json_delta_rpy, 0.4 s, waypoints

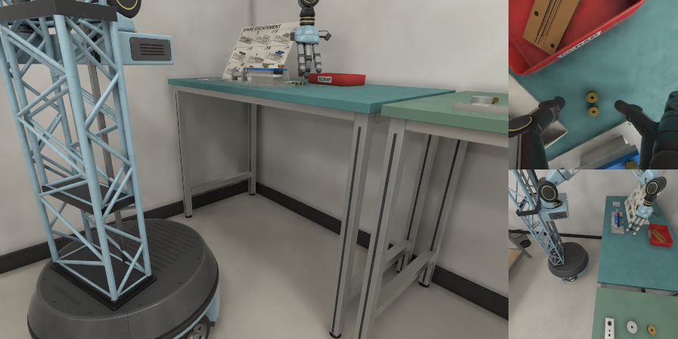R 717 -314 905, -1 0 -100, -83 -56 1, 88, tips 0 -62 176, 30 125 157, 0 49 178, -30 121 161. Base. Camera -510 -825 951, 80 49 -35, 53 -85 1

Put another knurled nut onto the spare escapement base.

{"arm": {"position": {"x": -0.3, "y": -0.1, "z": -12.8}, "rotation": {"roll": -0.2, "pitch": -0.4, "yaw": -0.4}, "grip": 0.38, "thumb": {"thumb_x": 0.0, "thumb_y": 13.8, "thumb_z": -1.0}, "index": {"index_x": 0.0, "index_y": 0.2, "index_z": -0.2}, "middle": {"middle_x": 0.0, "middle_y": -18.5, "middle_z": -17.7}, "ring": {"ring_x": 0.0, "ring_y": 3.5, "ring_z": -3.4}}}
